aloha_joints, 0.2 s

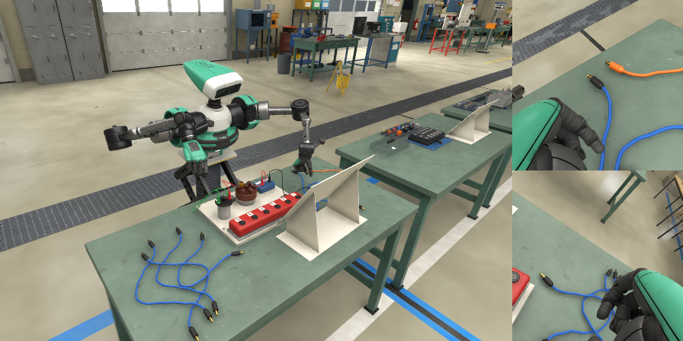R joints 139 83 -102 121 -98 85 -135, 460 -328 290, -2 0 -100, 99 -14 -2, 10, tips 17 29 106, 18 64 108, 7 44 74, -10 40 66, -22 39 59. L joints 112 44 -113 92 99 -109 -139, 477 300 99, 25 32 -91, 96 -22 18, 11, tips 15 -28 124, 15 -65 126, 6 -44 74, -10 -40 66, -21 -39 60. Torso joints 213. Base. Camera 1420 -871 917, -66 57 -48, 64 77 4
[1.958, 0.770, -1.979, 1.610, 1.721, -1.895, -2.423, 0.11, 0.015, -0.028, 0.124, 0.015, -0.065, 0.126, 0.006, -0.044, 0.074, -0.010, -0.040, 0.066, -0.021, -0.039, 0.060, 2.421, 1.451, -1.785, 2.117, -1.709, 1.488, -2.351, 0.10, 0.017, 0.029, 0.106, 0.018, 0.064, 0.108, 0.007, 0.044, 0.074, -0.010, 0.040, 0.066, -0.022, 0.039, 0.059, 0.213, 0.000, 0.000, 0.000]

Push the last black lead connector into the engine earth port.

[1.967, 0.691, -2.061, 1.579, 1.710, -1.904, -2.592, 0.12, 0.015, -0.029, 0.124, 0.015, -0.065, 0.126, 0.006, -0.044, 0.074, -0.010, -0.040, 0.067, -0.021, -0.039, 0.059, 2.424, 1.450, -1.782, 2.115, -1.705, 1.492, -2.352, 0.10, 0.017, 0.030, 0.107, 0.018, 0.065, 0.107, 0.007, 0.044, 0.075, -0.010, 0.040, 0.066, -0.021, 0.039, 0.059, 0.212, 0.000, 0.000, 0.000]
